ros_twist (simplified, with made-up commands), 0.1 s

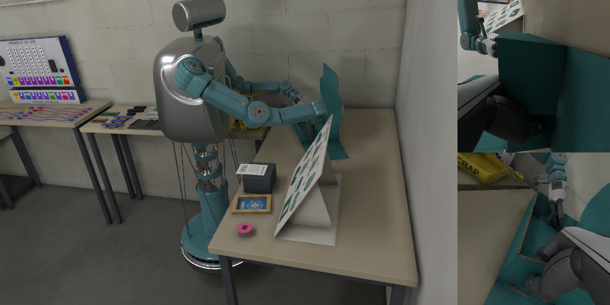R 514 12 36, -8 8 -99, 1 100 8, 0, tips 8 39 122, 21 45 123, 1 55 126. L 540 266 30, 72 -5 -69, -8 98 -16, 0, tips 13 -40 123, 20 -52 126, 4 -54 124. Base. Camera 462 -1526 811, -19 86 -47, 98 16 -12

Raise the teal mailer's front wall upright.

right_twist: {linear: {x: 0.000, y: 0.000, z: 0.000}, angular: {x: 0.00, y: 0.00, z: 0.00}}
right_gripper: {position: 0.000}
right_thumb: {thumb_x: 0.000, thumb_y: 0.000, thumb_z: 0.000}
right_index: {index_x: 0.000, index_y: 0.000, index_z: 0.000}
right_middle: {middle_x: 0.000, middle_y: 0.000, middle_z: 0.000}
left_twist: {linear: {x: 0.001, y: 0.000, z: -0.003}, angular: {x: 0.00, y: -0.05, z: -0.01}}
left_gripper: {position: 0.000}
left_thumb: {thumb_x: 0.001, thumb_y: 0.012, thumb_z: 0.006}
left_index: {index_x: 0.001, index_y: -0.005, index_z: 0.009}
left_middle: {middle_x: 0.006, middle_y: -0.010, middle_z: 0.010}
cmd_vel: {linear: {x: 0.000, y: 0.000}, angular: {z: 0.00}}
